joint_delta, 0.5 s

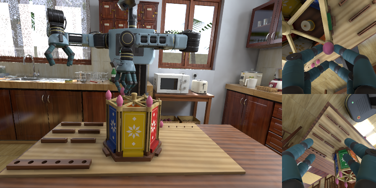R joints 84 69 -73 115 -86 92 81, 444 -258 343, 10 14 -99, -82 57 0, 60, tips 19 -38 131, 19 38 131, -19 38 131, -19 -38 131. L joints 80 33 -88 103 -101 88 -43, 451 79 232, 4 -1 -100, -41 -91 -1, 15, tips 19 14 130, 19 -17 130, -19 -4 127, -19 5 127. Torso joints 818. Base. Camera 1070 273 347, -96 -18 -20, -20 98 4

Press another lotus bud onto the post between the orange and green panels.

R500494499491499501497501t500499500i500501500m500501500r500499500 L489495492485490487493485t500471482i500542471m500529477r500470477 B500500500
